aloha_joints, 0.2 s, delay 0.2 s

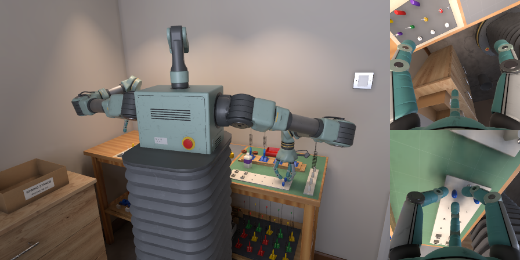R joints 53 65 -74 112 -140 95 38, 398 -357 833, 0 0 -100, -94 34 0, 29, tips 0 -23 146, 20 12 146, -19 12 146. L joints 65 79 -52 116 -136 130 -102, 374 439 1039, 0 0 -100, 0 -100 0, 142, tips 0 82 147, 71 -41 147, -71 -41 147. Torso joints 410. Base. Camera -825 -401 1446, 88 37 -30, 37 -93 -5
[1.128, 1.376, -0.913, 2.018, -2.371, 2.271, -1.776, 1.00, 0.000, 0.082, 0.147, 0.071, -0.041, 0.147, -0.071, -0.041, 0.147, 0.927, 1.135, -1.294, 1.959, -2.438, 1.659, 0.669, 0.21, 0.000, -0.023, 0.146, 0.020, 0.012, 0.146, -0.019, 0.012, 0.146, 0.410, 0.000, 0.000, 0.000]

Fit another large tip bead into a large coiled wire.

[1.128, 1.377, -0.913, 2.018, -2.371, 2.271, -1.776, 1.00, 0.000, 0.082, 0.147, 0.071, -0.041, 0.147, -0.071, -0.041, 0.147, 0.909, 1.128, -1.295, 1.944, -2.445, 1.637, 0.674, 0.21, 0.000, -0.022, 0.146, 0.020, 0.011, 0.147, -0.019, 0.011, 0.146, 0.410, 0.000, 0.000, 0.000]
